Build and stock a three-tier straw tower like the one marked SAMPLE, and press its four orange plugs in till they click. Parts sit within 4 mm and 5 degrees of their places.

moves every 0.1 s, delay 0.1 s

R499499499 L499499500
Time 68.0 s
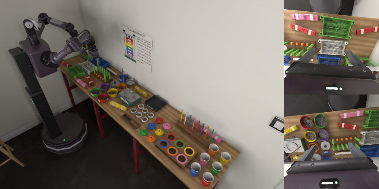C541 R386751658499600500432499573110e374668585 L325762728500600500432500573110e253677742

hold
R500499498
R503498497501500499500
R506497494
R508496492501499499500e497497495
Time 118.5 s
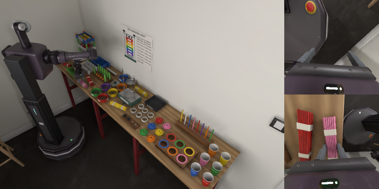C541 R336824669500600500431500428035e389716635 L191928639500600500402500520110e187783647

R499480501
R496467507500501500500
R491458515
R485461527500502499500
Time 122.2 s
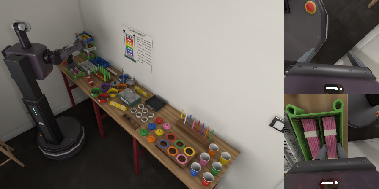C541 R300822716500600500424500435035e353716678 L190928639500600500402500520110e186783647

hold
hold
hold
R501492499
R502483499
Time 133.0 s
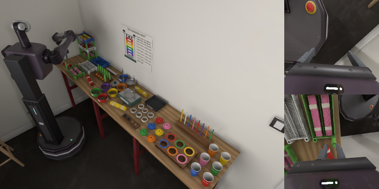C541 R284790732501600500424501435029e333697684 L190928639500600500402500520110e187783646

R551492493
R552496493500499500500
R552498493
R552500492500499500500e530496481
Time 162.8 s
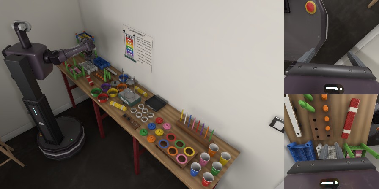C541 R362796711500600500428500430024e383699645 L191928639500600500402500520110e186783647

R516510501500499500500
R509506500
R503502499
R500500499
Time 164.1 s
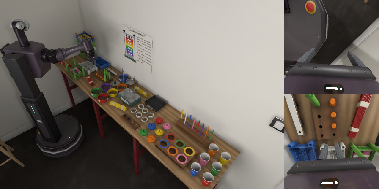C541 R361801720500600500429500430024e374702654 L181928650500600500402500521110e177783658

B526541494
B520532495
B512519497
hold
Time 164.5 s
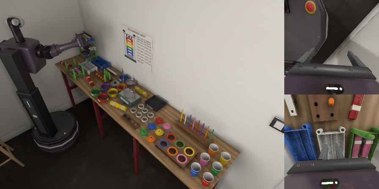C541 R347801734501600500428500431024e359702666 L165928667500600500403500523110e162783674

hold
hold
hold
hold
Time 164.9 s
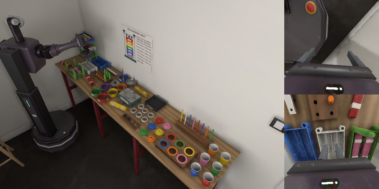C541 R347801733500600500428500431024e359702667 L165928667500600500403500523110e161783675

hold
hold
hold
hold
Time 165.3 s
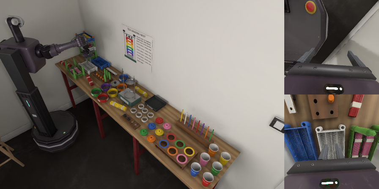C541 R346801734500600500428500431024e358702667 L165928668500600500403500523110e161783675

hold
hold
hold
hold
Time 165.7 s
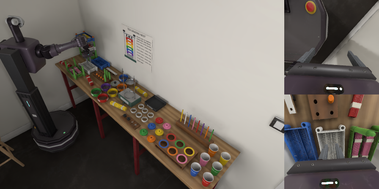C541 R347801734500600500428500431024e358702667 L165928668500600500403500523110e161783675

hold
hold
R499508500
R499519500
R500533500 L500500500
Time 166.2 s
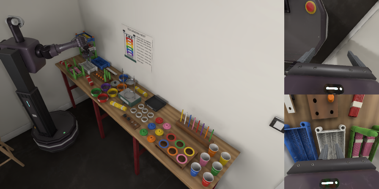C541 R346804734500600500428500431024e358702668 L165928668500600500403500523110e161783675

R500542501
R499540500
R499532499
R500521499
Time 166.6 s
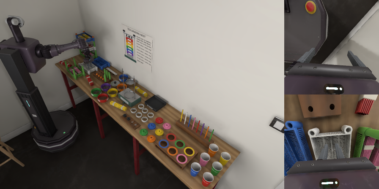C541 R346821735500600500428500431024e356710672 L165928668500600500403500523110e161783675

R499513499
R499505500
hold
hold
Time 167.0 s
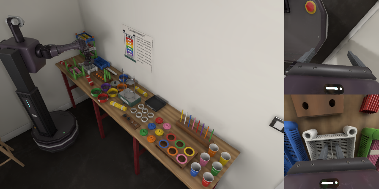C541 R346826735500600500428500431024e355713674 L165928668500600500403500523110e161783675

R500499499500500500476
hold
R499499499
hold
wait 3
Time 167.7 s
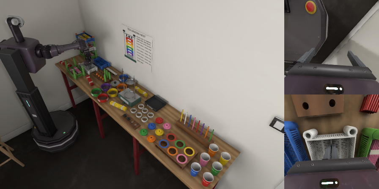C541 R346826735500600500428500431002e355713674 L165928668500600500403500523110e161783675

hold
R500489499
R500477499
R499462499
R498450499
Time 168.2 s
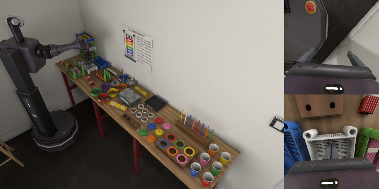C541 R347822735500600500428500431002e356711673 L165928668500600500403500523110e161783675

R499445499
R499447499e502477490
R499454500
R498463498
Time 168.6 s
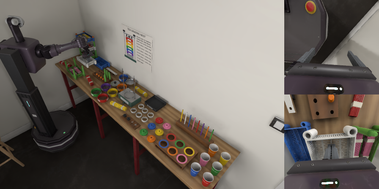C541 R346799735500600500428500431002e359702667 L165928668500600500403500523110e161783675

R489474492
R479482484500501500500
R468489474500502500500
R459492468500502500500e503494487
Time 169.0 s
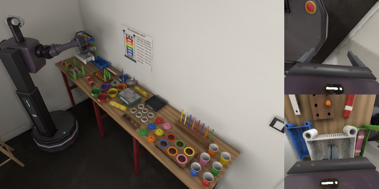C541 R342787731500600500427500431002e360699662 L165928668500600500403500523110e161783675

R456496465500502500500e501492490
R458498467500503501500e502497491
R464499472e500500497
R471499478500501501500
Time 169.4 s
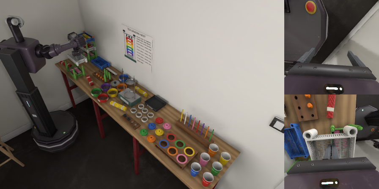C541 R324785717501600500425501434002e361697657 L165928668500600500403500523110e161783675

R480500484500501500500
R488500490
R494499495
R497499498500500501500
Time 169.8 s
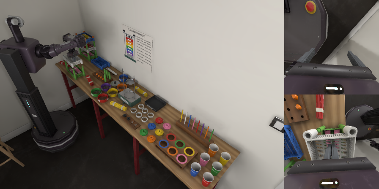C541 R315785710501600500424501435002e361697656 L165928668500600500403500523110e161783675

hold
hold
hold
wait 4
R500506500500501500500
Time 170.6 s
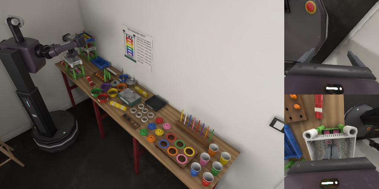C541 R315785709500600500424500435002e361697656 L165928668500600500403500523110e161783675

R500512500
R499512499
R499510499
R499509499
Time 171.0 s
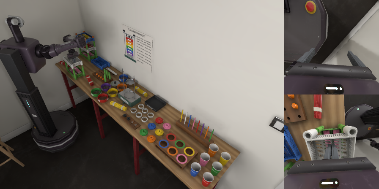C541 R315789710500600500423500436002e361698657 L165928668500600500403500523110e161783675

R499508499
R500507499
R500507499
R499507499
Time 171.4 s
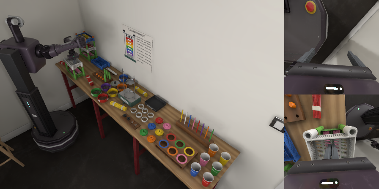C541 R315793709500600500423500436002e361700658 L165928668500600500403500523110e161783675

R499505500501500500500
R499502499
hold
R500500499
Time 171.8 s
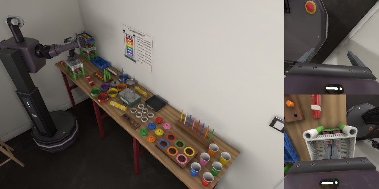C541 R315796710500600500423500436002e361701659 L165928668500600500403500523110e161783675

hold
hold
R499500499500500500513
hold
hold
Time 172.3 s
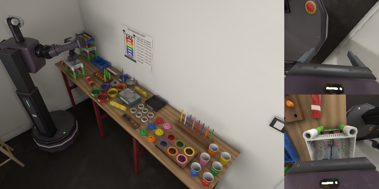C541 R315796710500600500423500436002e361701659 L165928668500600500403500523110e161783675

hold
hold
hold
R499498499
R500492499
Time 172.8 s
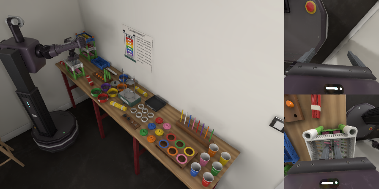C541 R315796709500600500423500436015e361701659 L165928668500600500403500523110e161783675

R499486500
R497485502e498492502
R493487506500499500500e496490508
R484487516500497500500e490489522
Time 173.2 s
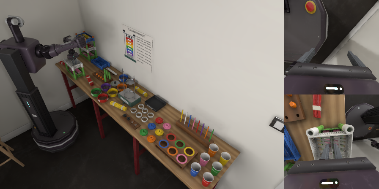C541 R314791710500600500423500436015e361699659 L165928668500600500403500523110e161783675

R474486528500496500531e483487536
R467486534500494500500e476485543
R464488537500494500500e469479544
R463489538501494500500e465481542
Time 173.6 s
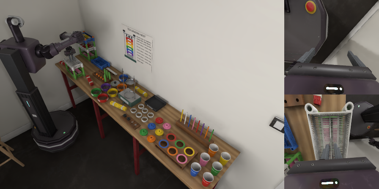C541 R302785723500600500428500430015e354693672 L165928668500600500403500523110e161783675

R463491537501494500500e464488539
R464494537500494500500
R464497538500494500500
R464501538500493500500
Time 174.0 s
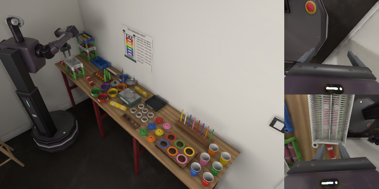C541 R286782740500600500435500424046e338687689 L165928668500600500403500523110e161783675

R465505538501493500500
R466512536501494500500
R468519534501495500500e453514525
R473528529501496500500e458522521
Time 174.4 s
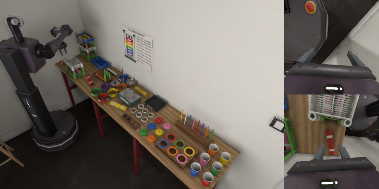C541 R270786756500600499442500418046e319690703 L165928668500600500403500523110e161783675

R479533522501496500500
R488534513
R496530507501499500500
R500521502
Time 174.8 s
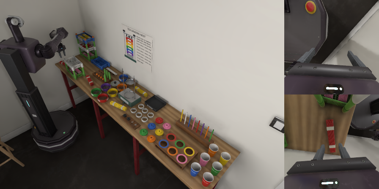C541 R261800765501600499446500416046e304700710 L164928668500600500403500523110e161783675

R500512499
R501506499
hold
hold
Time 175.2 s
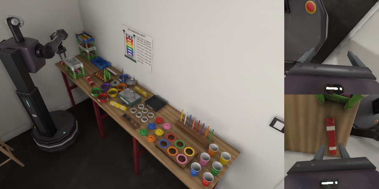C541 R261806765501600500447500415046e302705710 L165928668500600500403500523110e161783675

hold
hold
hold
R502499498
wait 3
R501506498
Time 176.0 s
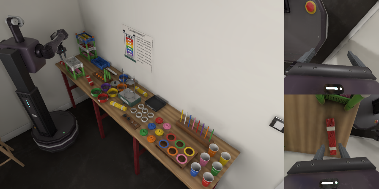C541 R262806765501600500447500415046e302705710 L165928668500600500403500523110e161783675

R501514498
R502525497
R502532498500499501500
R500531498
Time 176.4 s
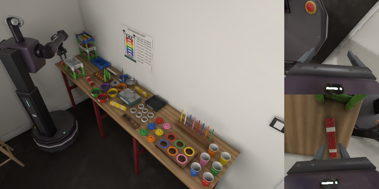C541 R262812765501600500446500416046e302709711 L165928668500600500403500523110e161783675

R501524499
R501516499
R500510498
hold
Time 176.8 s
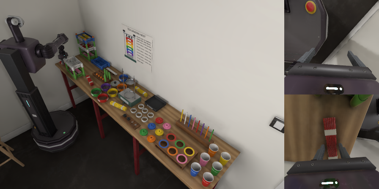C541 R262823765500600500447500415046e299716711 L165928668500600500403500523110e161783675

hold
R501499499500500500488
hold
hold
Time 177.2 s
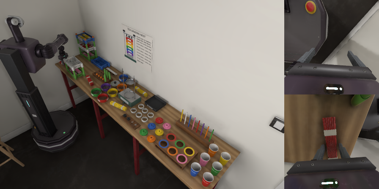C541 R262824765500600500447500415046e299717711 L165928668500600500403500523110e161783675

hold
R501499499500500500497
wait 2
R500491498
R500480498
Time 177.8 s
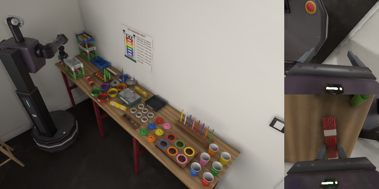C541 R262824765500600500447500415035e299717711 L165928668500600500403500523110e161783675

R501466499e506477500
R501454499e509469499
R502448497e510468496 Le500500500
R503448495500501500500e511468494
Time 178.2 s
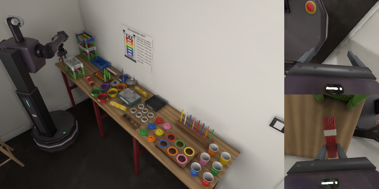C541 R262811765500600500447500415035e302708711 L164928668500600500403500523110e161783675

R508449492500502500500
R512449487500502500500
R517454481500503500500
R522459476500504500500e526470481
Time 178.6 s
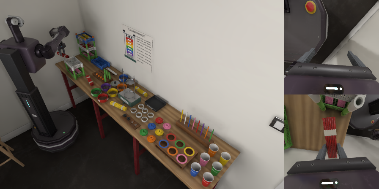C541 R265788762500600500446500416035e310694707 L164928668500600500403500523110e161783675

R527465470499504500500e528468476
R530471466499505500500
R532478464499506500500e534482471
R534484463500506500500e533483467
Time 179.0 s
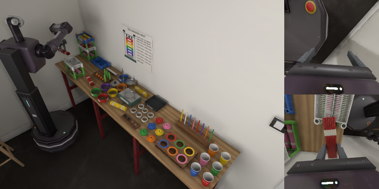C541 R276773750500600500440500420035e324682696 L165928668500600500403500523110e161783675

R535490461500506500500e534489465
R536494460499507500500e535497464
R536497460499507500500e534503463
R536500461499506500500e533507461
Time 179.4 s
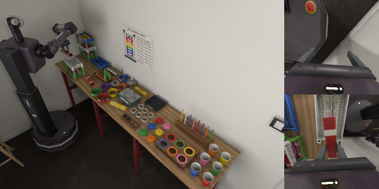C541 R291768734500600501433500426035e340677681 L165928668500600500403500523110e161783675

R534503462500506500500e529510461
R532504464500506500500
R527504470500505500500
R520505477499503500500
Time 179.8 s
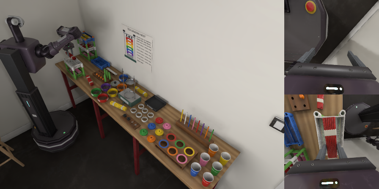C541 R307769718500600501426500433035e354681663 L165928668500600500403500523110e161783675

R513504485499502499500
R507502490
R503500495500501500500
R501499498500501500500
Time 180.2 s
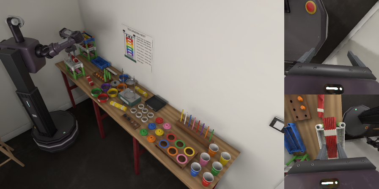C541 R314770711500600500424500435035e358686655 L165928668500600500403500523110e161783675

hold
hold
hold
hold
R498500500
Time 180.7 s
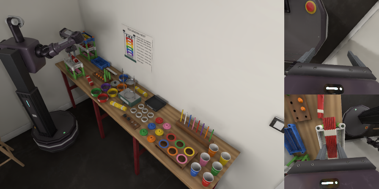C541 R314770710500600500423500436035e359686654 L165928668500600500403500523110e161783675

hold
hold
R499499499
hold
hold
